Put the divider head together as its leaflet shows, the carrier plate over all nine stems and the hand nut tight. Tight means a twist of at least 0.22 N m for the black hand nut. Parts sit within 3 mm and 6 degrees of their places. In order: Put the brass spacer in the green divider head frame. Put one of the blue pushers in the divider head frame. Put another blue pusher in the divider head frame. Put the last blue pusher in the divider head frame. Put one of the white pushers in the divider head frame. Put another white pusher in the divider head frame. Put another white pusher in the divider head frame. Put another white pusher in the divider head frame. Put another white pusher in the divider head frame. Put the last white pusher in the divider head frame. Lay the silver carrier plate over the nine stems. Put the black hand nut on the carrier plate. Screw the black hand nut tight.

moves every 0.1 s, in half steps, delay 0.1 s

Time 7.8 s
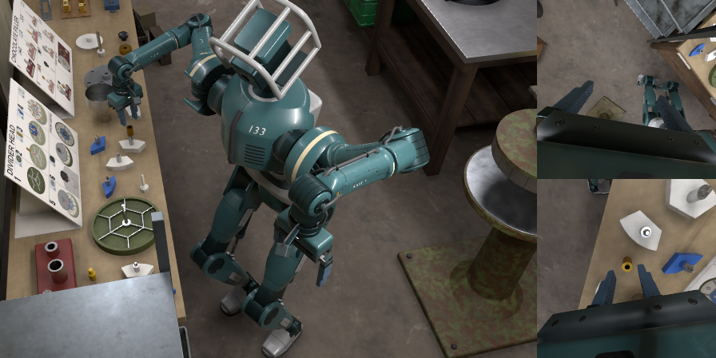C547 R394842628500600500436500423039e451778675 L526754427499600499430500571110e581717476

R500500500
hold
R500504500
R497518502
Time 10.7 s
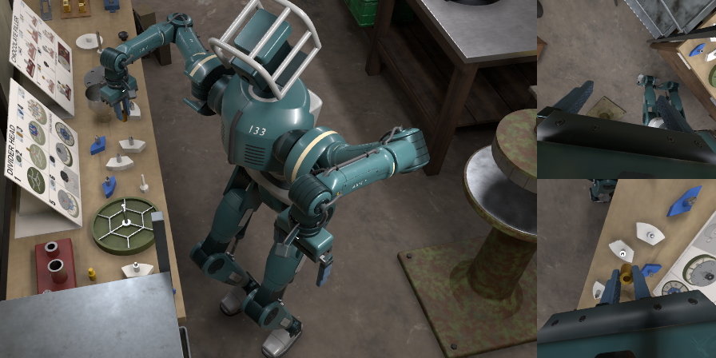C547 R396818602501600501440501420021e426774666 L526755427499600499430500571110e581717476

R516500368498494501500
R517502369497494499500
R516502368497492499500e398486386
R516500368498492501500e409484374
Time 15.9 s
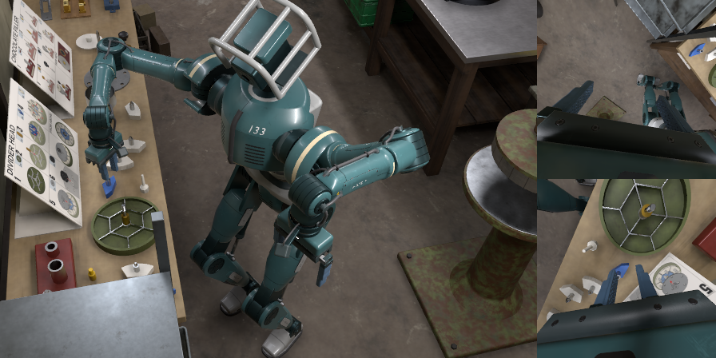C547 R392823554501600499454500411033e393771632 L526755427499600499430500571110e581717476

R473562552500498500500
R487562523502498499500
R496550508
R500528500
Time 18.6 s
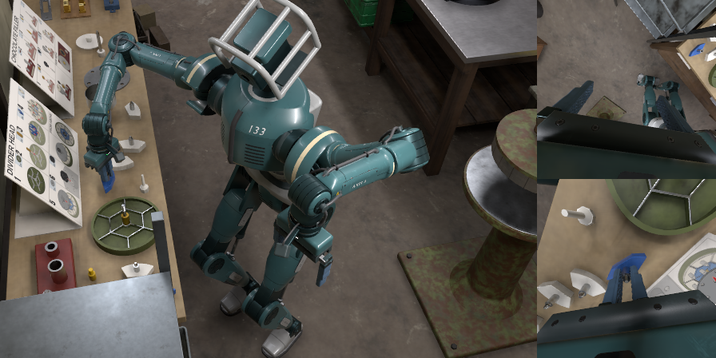C547 R387837564499600500456499410015e397773638 L526755427499600499430500571110e581717476

R513384462502504499500e480470463 Le500494500
R523408428502510499500e465470427
R535446399500514500500
R541482380500518500500
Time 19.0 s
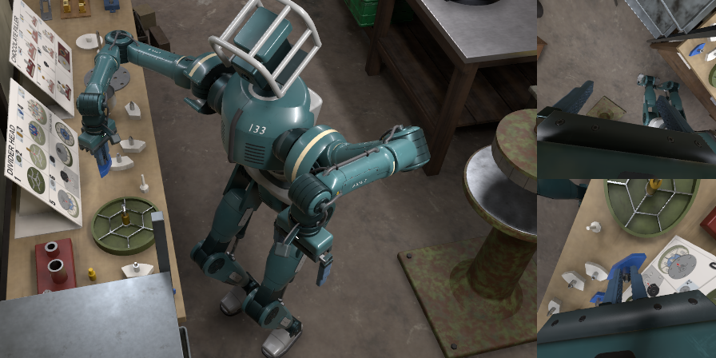C547 R390816554500600500452500412015e391768625 L526755427499600499430500571110e581717476

R544506373500518500500
R537534395500516500500
R526564429498512501500
R512576465
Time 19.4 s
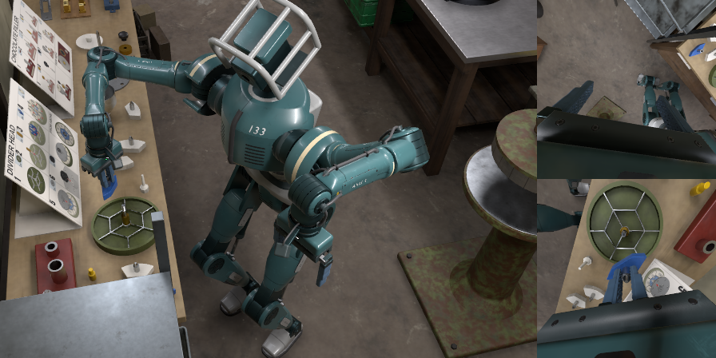C547 R398819531500600501442501419015e386769602 L526755427499600499430500571110e581717476

R505570489497502499500
R502546499
R501522502
hold
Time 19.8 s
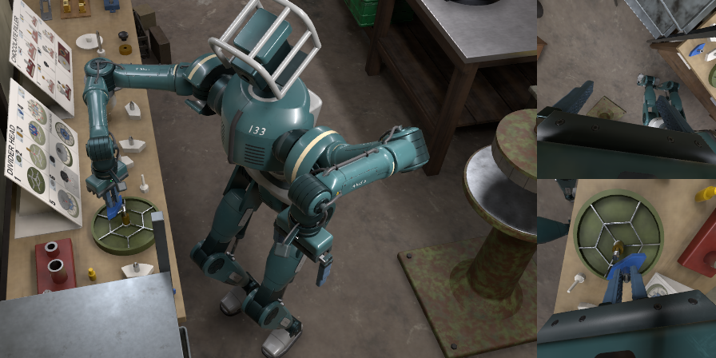C547 R399830528500600500440500420015e386773601 L526755427499600499430500571110e581717476

hold
hold
R500520500
R502538499
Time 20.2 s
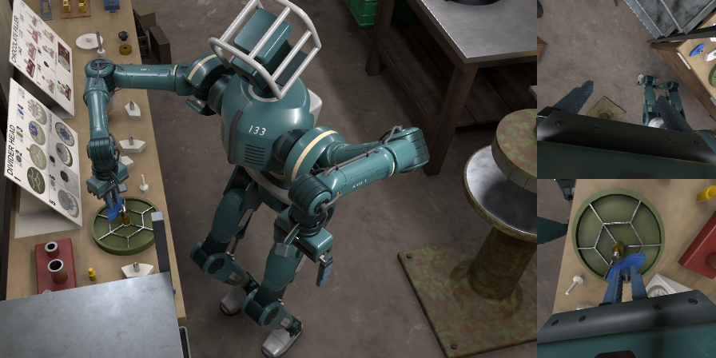C547 R399832528500600500440500420015e386774601 L526755427499600499430500571110e581717476

R502546499
R502538499
R500536500e501510494
R500534500e501508497
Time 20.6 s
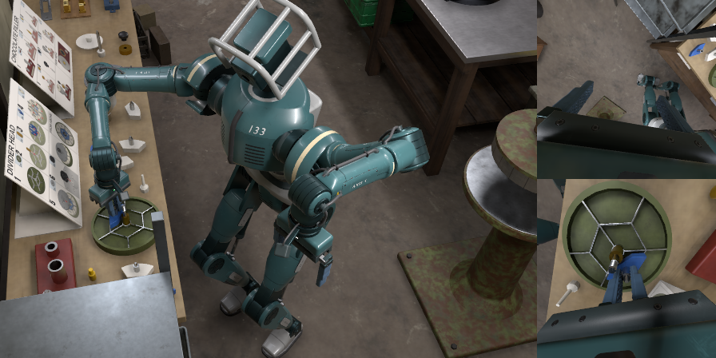C547 R400840528500600500440500420015e386777601 L526755427499600499430500571110e581717476

R500522500e501504497
hold
hold
hold
R500500500500500500518
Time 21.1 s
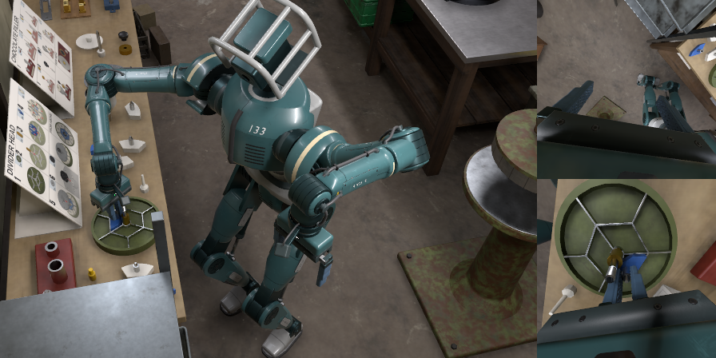C547 R400844528500600500440500420015e386778600 L526755427499600499430500571110e581717476

hold
hold
hold
hold
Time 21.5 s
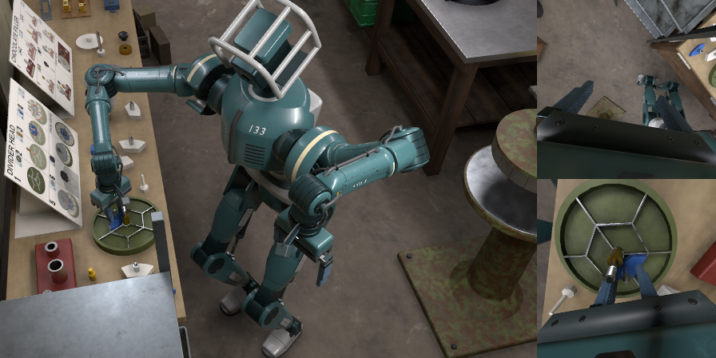C547 R400844528500600500440500420033e386778600 L526755427499600499430500571110e581717476

hold
R500484500
R500458500
R496428508
R490412521
R482414548
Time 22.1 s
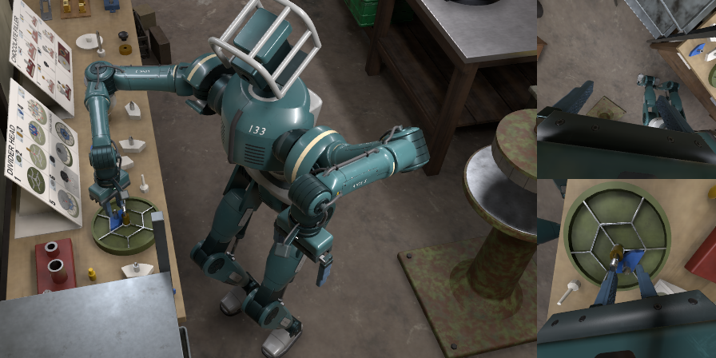C547 R399834529499600500440500420033e386773603 L526755427499600499430500571110e581716476

R469434582
R460462605502502499500
R455484615
R456496620
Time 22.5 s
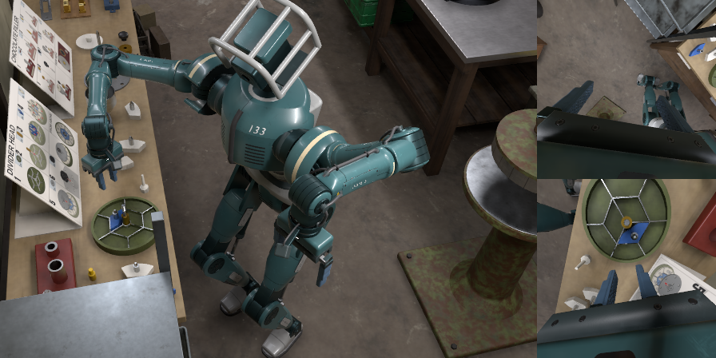C547 R394822543500600500440499420033e388770618 L526755427499600499430500571110e581717476

R458500619
R456500620
R457500617
R457500617
